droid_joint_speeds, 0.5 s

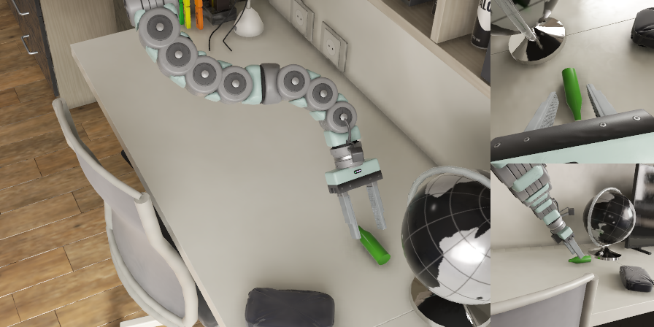R joints -20 2 20 20 1 -26 78, 611 -240 48, 31 -56 -77, -87 -49 1, 55. Torso joints 501. Base. Camera 415 -1364 1228, -5 74 -67, 100 6 0

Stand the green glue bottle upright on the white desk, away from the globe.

[-0.05, 0.05, -0.02, -0.11, -0.04, 0.10, -0.04, 0.56, 0.000, 0.000, 0.000, 0.000]
